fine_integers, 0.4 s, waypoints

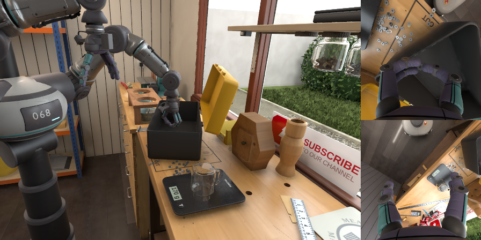R 324 23 357, 0 0 -100, 0 100 0, 83, tips 0 -50 96, 8 49 97, -8 49 97. L 354 310 139, 0 0 -100, -98 21 0, 3, tips 0 7 84, 8 -6 84, -8 -8 85. Camera 722 -346 462, -42 83 -37, 89 46 3
32424,2338,35730,26,-31408,-2,8320,0,-4983,9610,760,4899,9687,-760,4899,9687,35353,30989,13879,19772,-24368,21,293,0,732,8385,760,-565,8377,-760,-816,8469

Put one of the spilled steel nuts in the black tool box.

32412,2266,35733,26,-31410,-10,8320,0,-4982,9610,760,4898,9687,-760,4898,9687,34930,31868,13943,19611,-24538,50,51,0,658,8333,760,-666,8476,-760,-614,8372
